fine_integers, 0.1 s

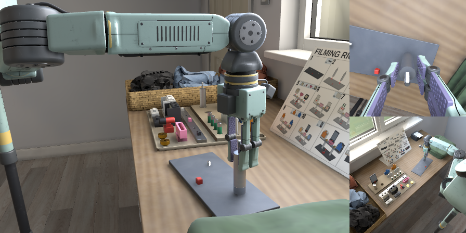R 703 -345 97, 0 0 -100, 35 -94 0, 33. Base. Camera 464 -927 376, 17 94 -29, 98 -19 -5
70315,-34525,9745,-30909,-5541,-30,3339,0,0,0

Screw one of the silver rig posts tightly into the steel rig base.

70318,-34522,9735,-28708,-12717,-43,3343,-18,13,2
